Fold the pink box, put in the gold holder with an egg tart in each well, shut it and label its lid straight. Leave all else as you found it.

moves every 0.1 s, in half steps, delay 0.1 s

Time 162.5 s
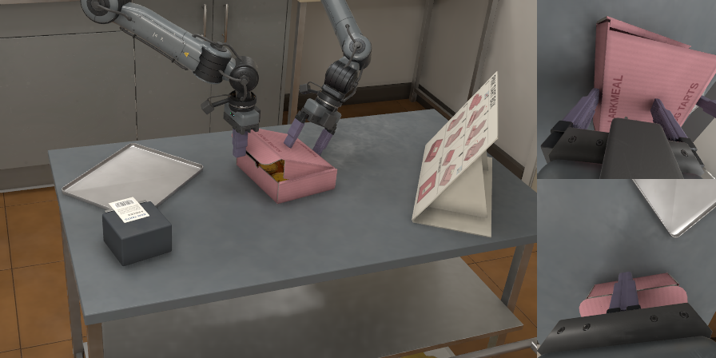C530 R499724658500600500450500586000e417633672 L539730681459588476424453455094e541621748

R510524507
R514522509
R519520512
R523516514
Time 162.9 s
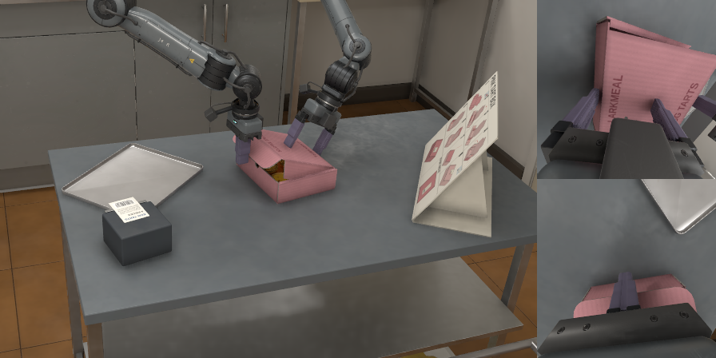C530 R501730659499600500450500586000e421634670 L539730681459588476424453455094e541621749

R525510515
R528504515
R529498517
R529496517
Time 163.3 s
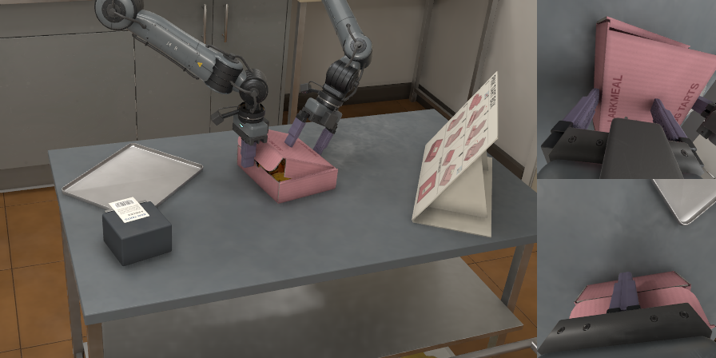C530 R504732661499600500450500586000e425635669 L540730682459588476424452455094e541621749

R529494517
R523494514
R518494511
L494514497
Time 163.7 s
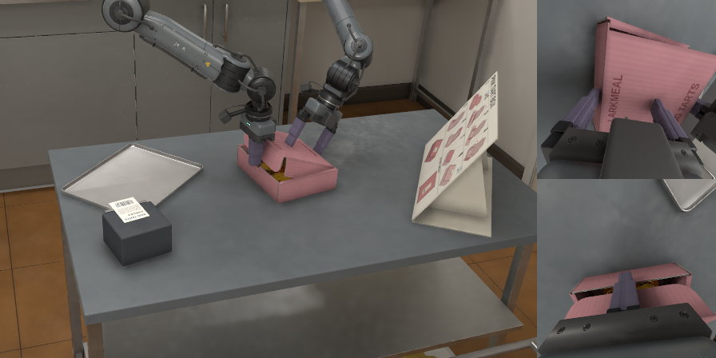C530 R509732664499600500450500586000e429636669 L540730682459588476424452456094e541621749

R504496502 L494518497
R499496499 L496520498
R497496497 L496522498
R496498498 L496516498e490486468
